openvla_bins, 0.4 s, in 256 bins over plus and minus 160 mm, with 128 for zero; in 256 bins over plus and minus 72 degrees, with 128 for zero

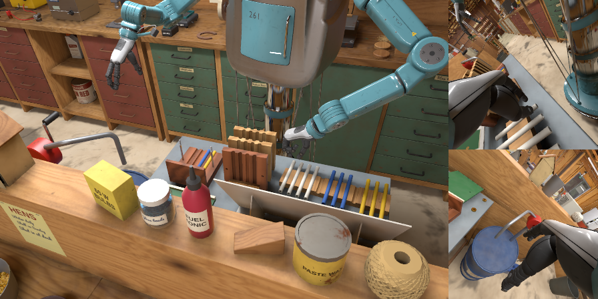R -342 -249 1226, 6 76 64, -59 55 -59, 96, tips 15 -12 123, 21 106 124, 4 106 125. L 237 17 1164, 6 76 64, 90 24 -36, 5, tips 15 -32 124, 15 -61 126, 6 -43 74. Base. Camera 835, -6 -76 -64

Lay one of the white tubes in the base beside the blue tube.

128 128 128 128 128 128 255 128 128 128 128 128 128 128 128 128 129 136 136 128 128 128 13 128 128 128 128 128 128 128 128 128 128 128 128
